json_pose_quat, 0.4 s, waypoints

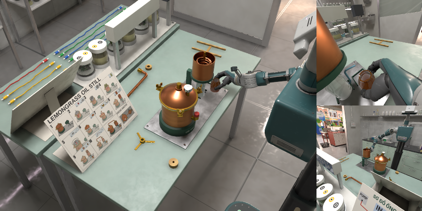R 522 -385 54, 59 40 -70, 56 -83 0, 47, tips 15 12 124, 24 74 125, 7 74 125, -10 43 56, -22 42 51. Base. Camera -18 828 1250, 42 -54 -73, -80 -61 -1
{"arm": {"position": [0.522, -0.385, 0.054], "rotation": [0.113, -0.883, -0.270, -0.367], "gripper": 0.047, "thumb": [0.015, 0.012, 0.124], "index": [0.024, 0.074, 0.125], "middle": [0.007, 0.074, 0.125], "ring": [-0.010, 0.043, 0.056], "little": [-0.022, 0.042, 0.051]}, "base": [0.000, 0.000, 0.000]}

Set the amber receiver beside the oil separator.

{"arm": {"position": [0.547, -0.385, 0.049], "rotation": [0.110, -0.883, -0.269, -0.367], "gripper": 0.032, "thumb": [0.016, 0.025, 0.123], "index": [0.024, 0.068, 0.124], "middle": [0.006, 0.068, 0.123], "ring": [-0.010, 0.042, 0.056], "little": [-0.021, 0.041, 0.051]}}
